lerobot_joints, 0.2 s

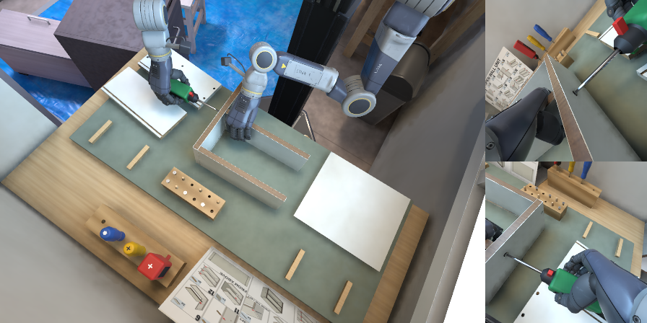R joints 69 67 -102 101 68 -64 38, 415 -203 114, -39 24 -89, 92 7 -39, 36, tips 14 17 124, 21 68 125, 3 69 125, -13 69 122, -28 67 109. L joints 0 17 -62 96 -23 -93 55, 400 -2 70, 2 17 -99, -100 0 -2, 10, tips 7 -33 123, 21 -57 125, 5 -58 125, -14 -57 122, -28 -57 110. Torso joints 682. Base. Camera 751 179 840, -33 -14 -93, -55 83 7
{"right_j1.pos": 69.4, "right_j2.pos": 66.8, "right_j3.pos": -102.0, "right_j4.pos": 101.5, "right_j5.pos": 68.4, "right_j6.pos": -64.0, "right_j7.pos": 38.4, "right_grip.pos": 38, "right_thumb_x.pos": 14.3, "right_thumb_y.pos": 17.3, "right_thumb_z.pos": 124.4, "right_index_x.pos": 21.5, "right_index_y.pos": 67.9, "right_index_z.pos": 124.9, "right_middle_x.pos": 3.3, "right_middle_y.pos": 69.0, "right_middle_z.pos": 125.3, "right_ring_x.pos": -13.4, "right_ring_y.pos": 69.2, "right_ring_z.pos": 121.6, "right_little_x.pos": -28.3, "right_little_y.pos": 67.4, "right_little_z.pos": 108.9, "left_j1.pos": 0.4, "left_j2.pos": 17.5, "left_j3.pos": -62.0, "left_j4.pos": 95.5, "left_j5.pos": -22.5, "left_j6.pos": -92.6, "left_j7.pos": 55.5, "left_grip.pos": 10, "left_thumb_x.pos": 7.1, "left_thumb_y.pos": -32.9, "left_thumb_z.pos": 123.3, "left_index_x.pos": 20.6, "left_index_y.pos": -57.4, "left_index_z.pos": 125.0, "left_middle_x.pos": 5.1, "left_middle_y.pos": -57.6, "left_middle_z.pos": 125.0, "left_ring_x.pos": -13.7, "left_ring_y.pos": -57.2, "left_ring_z.pos": 122.4, "left_little_x.pos": -28.0, "left_little_y.pos": -56.6, "left_little_z.pos": 109.7, "t1.pos": 682.4, "forward.pos": 0.0, "left.pos": 0.0, "turn_left.pos": 0.0}

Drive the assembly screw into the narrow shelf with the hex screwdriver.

{"right_j1.pos": 67.7, "right_j2.pos": 67.0, "right_j3.pos": -101.4, "right_j4.pos": 100.6, "right_j5.pos": 70.3, "right_j6.pos": -65.5, "right_j7.pos": 39.4, "right_grip.pos": 22, "right_thumb_x.pos": 24.3, "right_thumb_y.pos": 68.0, "right_thumb_z.pos": 101.1, "right_index_x.pos": 20.1, "right_index_y.pos": 44.5, "right_index_z.pos": 116.7, "right_middle_x.pos": 4.6, "right_middle_y.pos": 56.9, "right_middle_z.pos": 121.0, "right_ring_x.pos": -12.4, "right_ring_y.pos": 62.4, "right_ring_z.pos": 120.1, "right_little_x.pos": -27.9, "right_little_y.pos": 64.5, "right_little_z.pos": 108.5, "left_j1.pos": 0.3, "left_j2.pos": 17.1, "left_j3.pos": -62.6, "left_j4.pos": 95.2, "left_j5.pos": -23.5, "left_j6.pos": -91.6, "left_j7.pos": 55.8, "left_grip.pos": 0, "left_thumb_x.pos": 20.1, "left_thumb_y.pos": -81.0, "left_thumb_z.pos": 93.3, "left_index_x.pos": 19.4, "left_index_y.pos": -32.4, "left_index_z.pos": 112.0, "left_middle_x.pos": 4.9, "left_middle_y.pos": -46.6, "left_middle_z.pos": 119.8, "left_ring_x.pos": -13.0, "left_ring_y.pos": -50.3, "left_ring_z.pos": 119.4, "left_little_x.pos": -26.7, "left_little_y.pos": -52.9, "left_little_z.pos": 108.7, "t1.pos": 682.4, "forward.pos": 0.0, "left.pos": -0.1, "turn_left.pos": 0.0}
